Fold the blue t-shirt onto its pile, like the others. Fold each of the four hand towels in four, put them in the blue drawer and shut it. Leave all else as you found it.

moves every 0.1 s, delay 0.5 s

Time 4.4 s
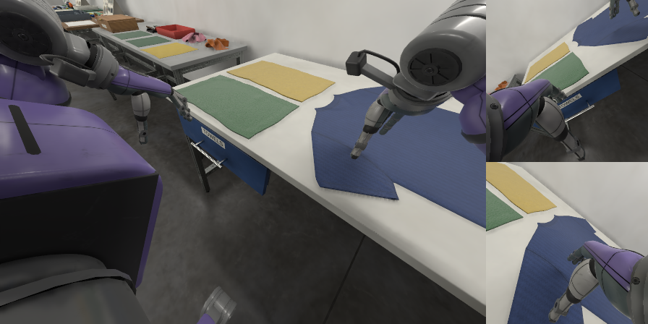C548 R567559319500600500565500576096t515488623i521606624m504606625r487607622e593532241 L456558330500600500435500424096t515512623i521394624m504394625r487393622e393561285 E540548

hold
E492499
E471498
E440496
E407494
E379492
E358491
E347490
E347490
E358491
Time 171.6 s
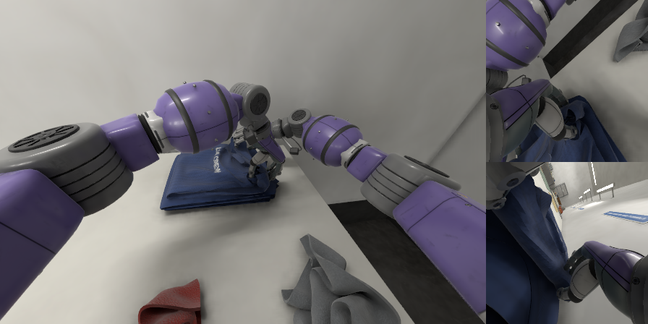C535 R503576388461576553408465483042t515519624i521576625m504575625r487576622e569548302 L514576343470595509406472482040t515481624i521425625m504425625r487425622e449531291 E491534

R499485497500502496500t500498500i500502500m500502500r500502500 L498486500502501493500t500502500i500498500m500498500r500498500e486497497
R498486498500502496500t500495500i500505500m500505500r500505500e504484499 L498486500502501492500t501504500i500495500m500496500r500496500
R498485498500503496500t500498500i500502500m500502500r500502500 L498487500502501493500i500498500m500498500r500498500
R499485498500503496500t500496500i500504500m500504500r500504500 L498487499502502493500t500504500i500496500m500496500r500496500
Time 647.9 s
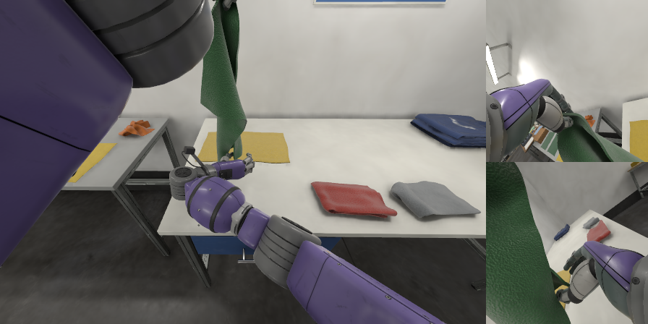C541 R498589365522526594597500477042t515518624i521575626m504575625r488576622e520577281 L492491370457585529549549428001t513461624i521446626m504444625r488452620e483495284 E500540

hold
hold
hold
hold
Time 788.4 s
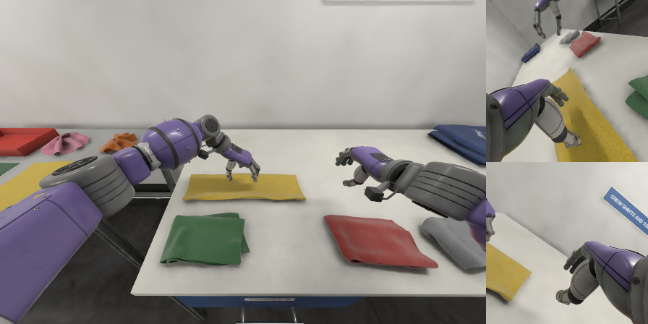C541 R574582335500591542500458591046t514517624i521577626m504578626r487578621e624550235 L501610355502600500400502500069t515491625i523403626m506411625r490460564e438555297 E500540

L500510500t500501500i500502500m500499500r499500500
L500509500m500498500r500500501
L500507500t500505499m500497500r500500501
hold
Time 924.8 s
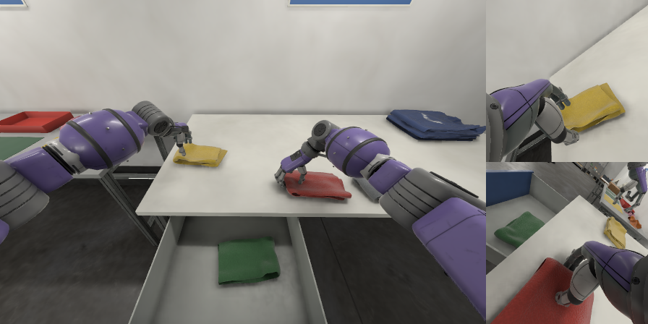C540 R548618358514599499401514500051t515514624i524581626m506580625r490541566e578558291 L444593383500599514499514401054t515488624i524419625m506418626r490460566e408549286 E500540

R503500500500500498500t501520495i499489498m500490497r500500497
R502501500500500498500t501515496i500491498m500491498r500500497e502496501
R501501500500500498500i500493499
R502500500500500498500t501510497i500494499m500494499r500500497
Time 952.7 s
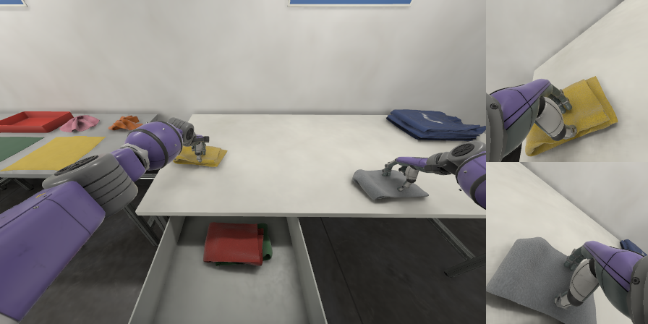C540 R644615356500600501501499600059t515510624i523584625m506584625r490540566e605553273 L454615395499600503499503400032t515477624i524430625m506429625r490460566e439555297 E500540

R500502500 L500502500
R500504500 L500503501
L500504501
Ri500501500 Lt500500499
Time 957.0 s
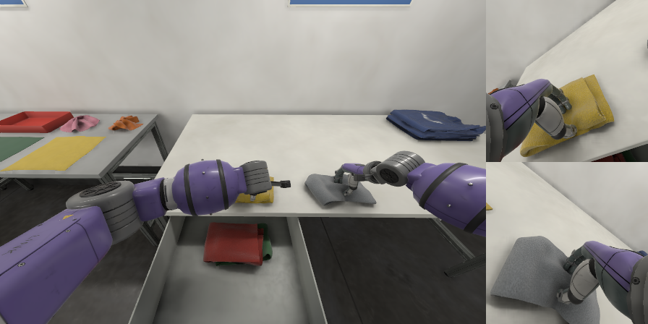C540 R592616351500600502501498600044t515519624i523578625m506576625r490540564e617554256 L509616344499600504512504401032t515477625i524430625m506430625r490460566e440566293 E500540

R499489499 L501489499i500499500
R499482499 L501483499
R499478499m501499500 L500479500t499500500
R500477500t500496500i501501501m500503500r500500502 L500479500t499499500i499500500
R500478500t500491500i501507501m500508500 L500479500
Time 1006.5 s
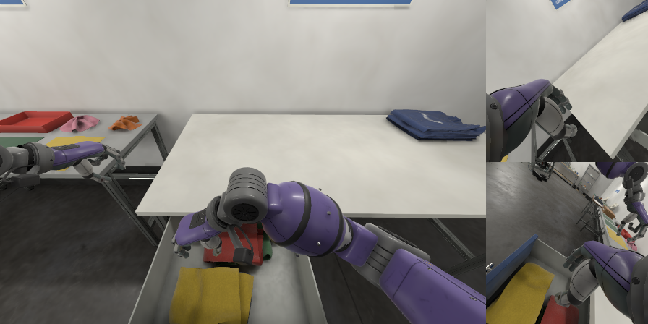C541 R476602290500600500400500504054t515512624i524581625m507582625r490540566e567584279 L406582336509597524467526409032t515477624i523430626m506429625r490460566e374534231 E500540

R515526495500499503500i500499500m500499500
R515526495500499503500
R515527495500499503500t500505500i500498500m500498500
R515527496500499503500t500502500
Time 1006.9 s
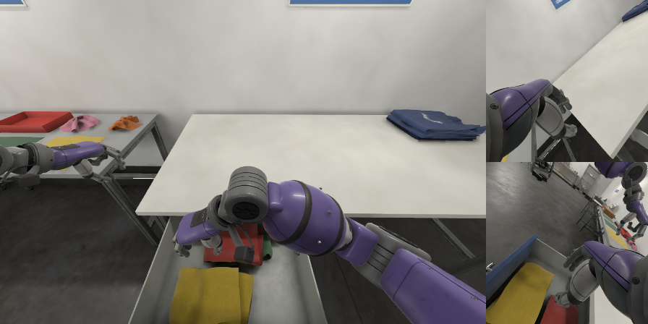C541 R477603290500600500400500504053t515513624i524581625m507581625r490540566e568584278 L406582336509597524467526409032t515477624i523430626m506429625r490460566e375534231 E500540

R515526496500499503500t500504500i500498500m500498500
R515527495500499503500t499500500
R513526496500499503500
R510525497t500499500
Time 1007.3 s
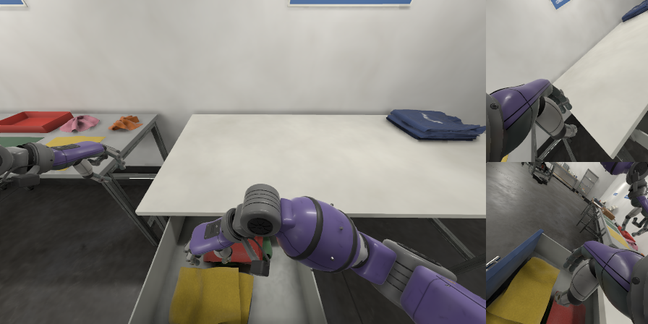C541 R483614288496600499400496503052t515513624i523580625m506580625r490540566e578589270 L406582336509597524467526409032t515477624i523430626m506429625r490460566e374534232 E500540

R508524498500500502500
R509525498500500503500
R509525498
R509525498500500502500t500501500m500499500
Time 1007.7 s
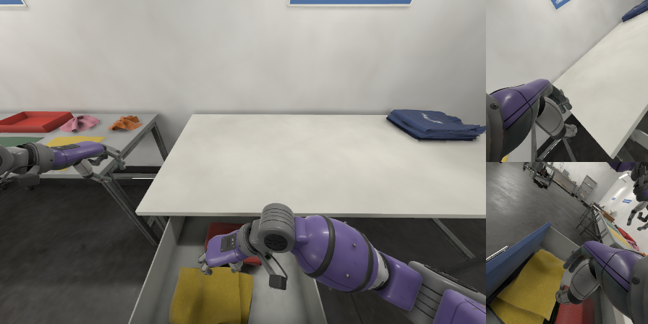C541 R489625286491600499400491501047t515517624i523578625m506578625r490540566e585590261 L406582336509597524467526409032t515477624i523430626m506429625r490460566e374534232 E500540

R508525498500500503500i500499500
R508523498
R505515499501500501500
R502505499
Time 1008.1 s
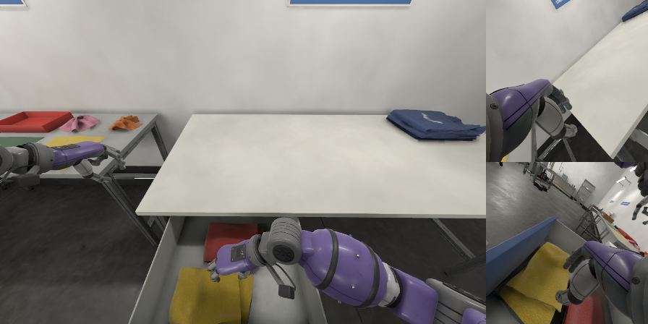C541 R492635285487599499401487501047t515516624i523578625m506578625r490540566e589591256 L406582336509597524467526409032t515477624i523430626m506429625r490460566e374534232 E500540

hold
hold
hold
hold
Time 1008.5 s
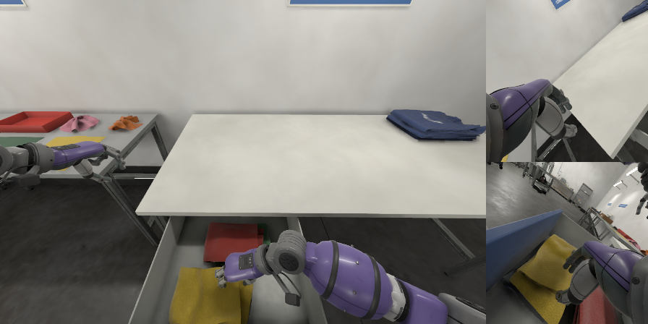C541 R496646284485599499401485501046t515516624i523577625m506577625r490540566e591592252 L406582336509597524467526409032t515477624i523430626m506429625r490460566e374534232 E500540

R498502501t500497500i500503500m500503500
R496505501
R496507501t500495500i500505500m500505500
R497507501500500501500
R498505501
R499504500
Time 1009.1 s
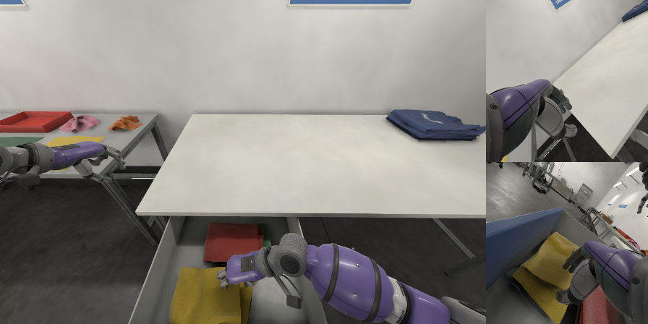C541 R496646284484599500401484500046t515517624i523577625m506577625r490540566e591592252 L406582336509597524467526409032t515477624i523430626m506429625r490460566e374534232 E500540

R499503500
R500503500t500502500i500498500m500497500
R500502500t500506500m500498500
Rt500503500m500498500
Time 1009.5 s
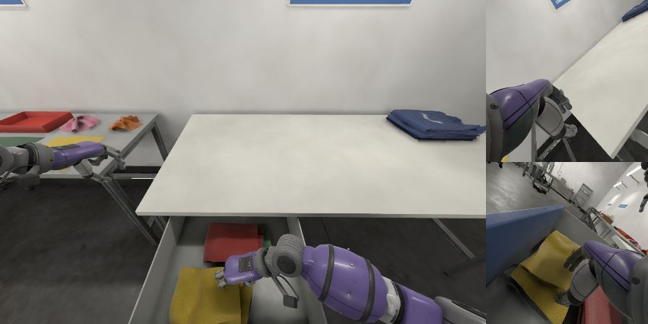C541 R494649285484599500401484500055t515512624i523582625m506582625r490540566e589593252 L406582336509597524467526409032t515477624i523430626m506429625r490460566e374534232 E500540

Rt500503500i500499500m500498500
R500500500500500501500t500510499i500495500m500494499r500500498
Rt501518497i500491499m500491498r500500497
Rt501520496i499489498m500490497
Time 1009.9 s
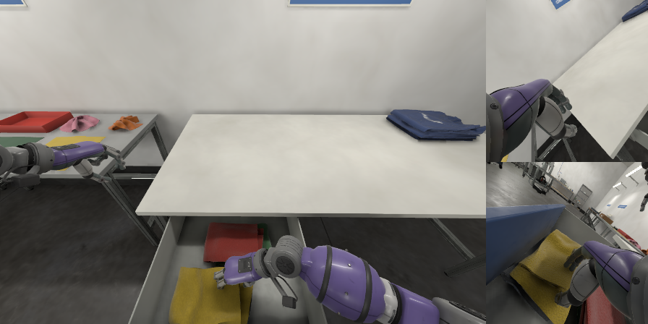C541 R494650285483599500401483500054t515512624i523581625m506581625r490540566e589594251 L406582336509597524467526409032t515477624i523430626m506429625r490460566e374534232 E500540

Rt501516496i499489498m500490498r500500497
R500501500500500501500t501510498i499492499m500492499r500500497
Rt500507499i500494500m500494500
R499500500i500495500m500495500r500500497
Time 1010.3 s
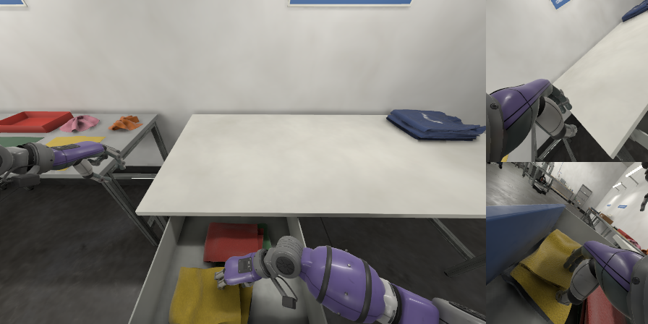C541 R494650285483598500402483500042t515520624i523578625m506577625r490540565e589594251 L406582336509597524467526409032t515477624i523430626m506429625r490460566e374534232 E500540

Rt500505499i500495499m500495499
R499500500500500501500t500504499i500495499m500495499r500501497
hold
Rt500503500i500496500m499497500
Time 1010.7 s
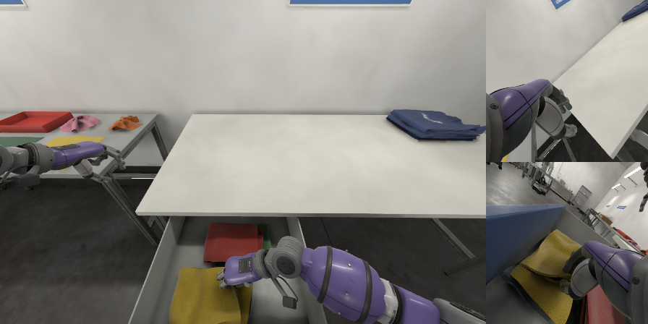C541 R494650285482598500402482500011t517539620i522565623m506565623r490540561e589594251 L406582336509597524467526409032t515477624i523430626m506429625r490460566e374534232 E500540

R500500500500500501500t500505499i500496500m499496500r500501499
Rt500506498i500495499m500495499
Rt500508498i499494499m500494499r500501499
Ri499493498r499501499
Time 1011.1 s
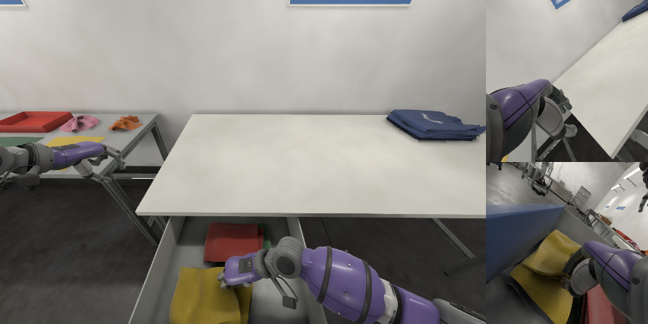C541 R494650285481598500402481500003t517543620i523561623m506560622r490541558e589594251 L406582336509597524467526409032t515477624i523430626m506429625r490460566e374534232 E500540

R500500500500500501500t500509497
Rt500510497i499492498m500494498
Rt500510496m500493497
hold
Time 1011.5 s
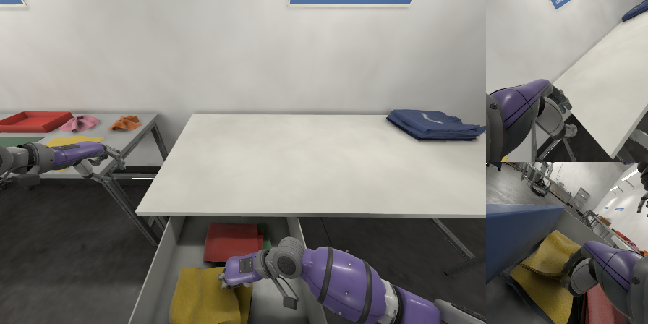C541 R494650285480598500402480500001t517543621i523560624m506558623r490542557e589594251 L406582336509597524467526409032t515477624i523430626m506429625r490460566e374534232 E500540

R499501500500500501500t500511496i499491497m499493497
hold
R500500500
Ri499491497m500493497
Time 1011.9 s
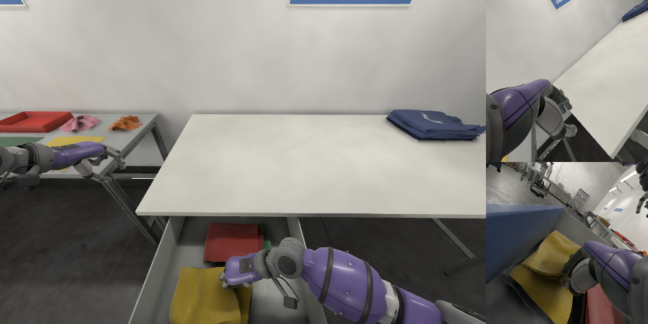C541 R494650285479598500402479501000t517543622i523559625m506558624r489543556e589594251 L406582336509597524467526409032t515477624i523430626m506429625r490460566e374534232 E500540

Rt500512495
hold
Rm500492497
hold
R500500500t500512495
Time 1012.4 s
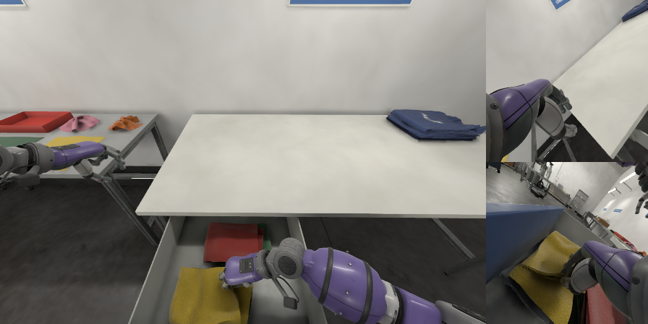C541 R493650285478598500402478501000t517543622i523559625m506557624r489543556e589594250 L406582336509597524467526409032t515477624i523430626m506429625r490460566e374534232 E500540

R501495499500501499500i498490497
R502490499500501497500t500513495
R503488499500501497500
R503488499500501497500m499492496
R504489499500501497500
R505489499500501498500i498490496
R505489498499501498500
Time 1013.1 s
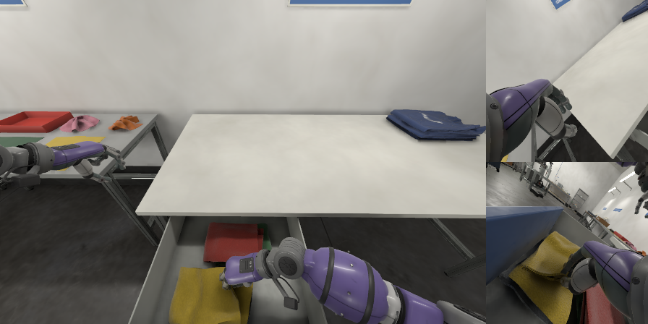C541 R494648284480598500402480501000t517543622i524558625m507556625r489543556e590593251 L406582336509597524467526409032t515477624i523430626m506429625r490460566e374534232 E500540

R505490498499501498500
hold
R501498500
hold
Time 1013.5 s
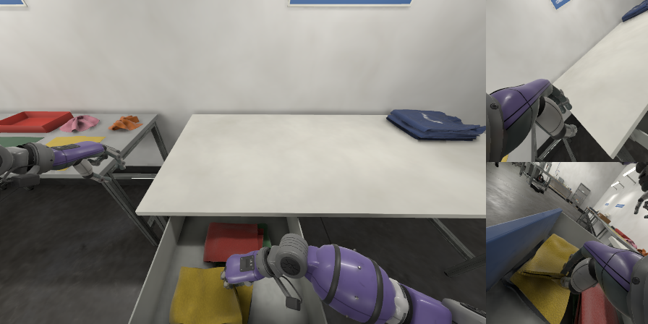C541 R495644284484599500401484503000t517543622i523558625m507556625r489543556e591592251 L406582336509597524467526409032t515477624i523430626m506429625r490460566e374534232 E500540

R500500500
R501501500
R502504499500501500500
R504508499500502501500
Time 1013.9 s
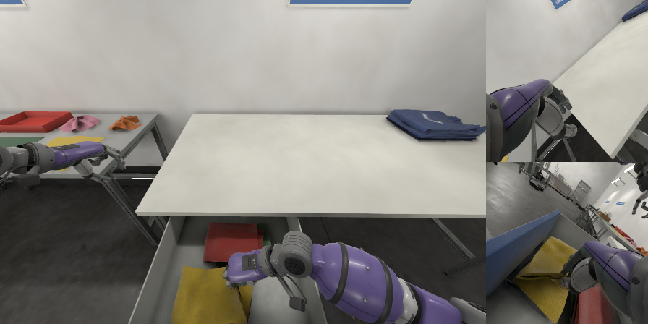C541 R497641283486599500401486504000t517543622i523558625m507556625r489543556e593591251 L406582336509597524467526409032t515477624i523430626m506429625r490460566e374534232 E500540

R505510498500502501500
R505510498500502501500
R504511499501501501500
R503511500501501501500
R502511500500501501500
R501510500
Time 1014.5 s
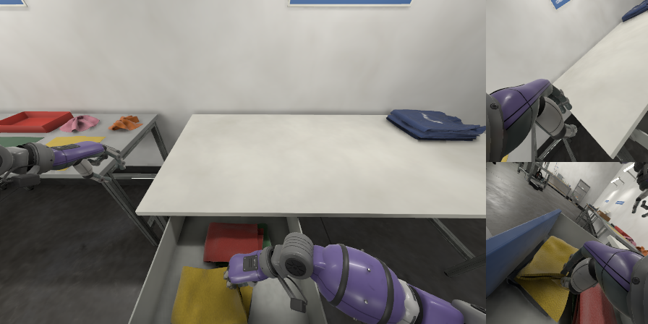C541 R498643283485599500401485506000t517543622i523558625m507556625r489543556e594591249 L406582336509597524467526409032t515477624i523430626m506429625r490460566e374534232 E500540

R501506500500500501500
hold
hold
hold
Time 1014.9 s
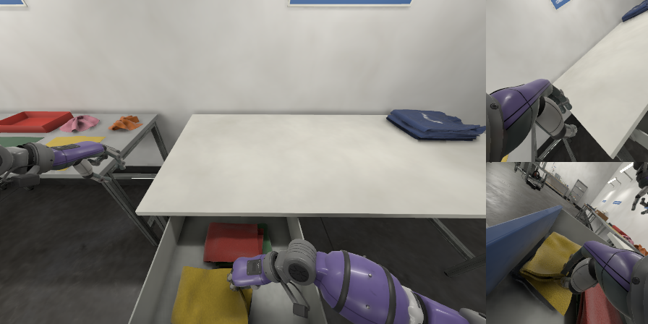C541 R500648283484599501402484507000t517543622i523558625m507556625r489543556e594592247 L406582336509597524467526409032t515477624i523430626m506429625r490460566e374534232 E500540

R500499500500500499500
R501499500500500498500t500510496i499491497m499494497r501500501
R502499501500500498500t499501500i500496499m499498499r501499505
R502499501500500498500t499493502i500501500m500503500r501498508
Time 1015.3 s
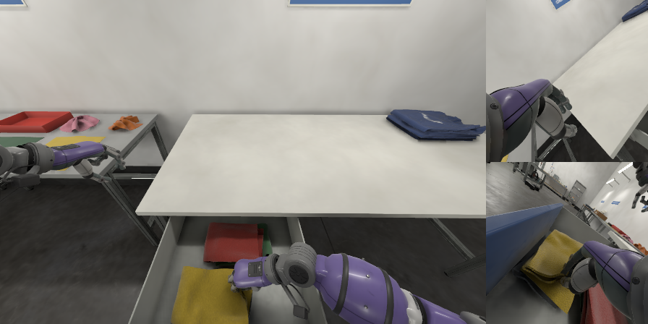C541 R500650283483598501402483508000t517543622i523558625m507556625r489543556e594592247 L406582336509597524467526409032t515477624i523430626m506429625r490460566e374534232 E500540

R502498500500500497500t498488502i500505500m500507500r500500507
R502498500t499491502i500503500m500505501r500499505
R502499500500500498500t499489500i500507500m500507500r500499503
R502499500500500497500t500497500i500502500m500502500
